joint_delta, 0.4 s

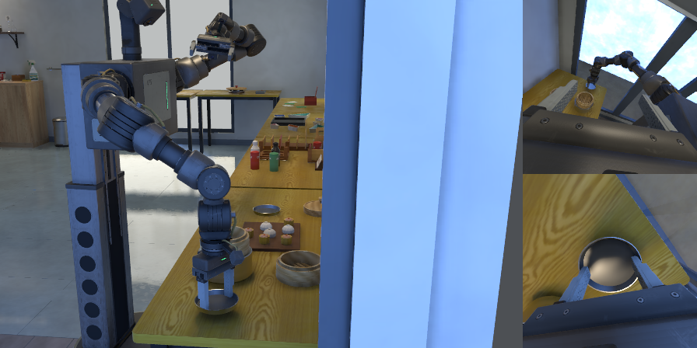R joints 86 57 -122 72 -56 8 -46, 497 -560 785, 0 0 -100, -43 -90 0, 74. L joints 116 40 -65 144 -38 -4 -31, 325 -8 1335, 17 -94 -29, -97 -22 14, 110. Torso joints 744. Camera 838 -1639 1382, -20 95 -25, 98 21 0

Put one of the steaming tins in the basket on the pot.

R627538518679381461596502 L498500499501500498499500 T501
